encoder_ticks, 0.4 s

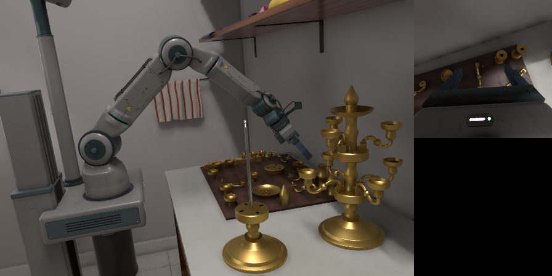R joints 11 40 14 92 -55 19 59, 749 -46 129, 58 -15 -80, -25 -97 0, 98. Torso joints 512. Base. Camera 209 -1083 479, 18 96 -23, 97 -21 -10
2176,2509,2211,3092,1427,2269,2719,98,512,0,0,2048

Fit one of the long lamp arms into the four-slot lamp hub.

2134,2552,2172,3066,1397,2229,2747,98,512,0,0,2048
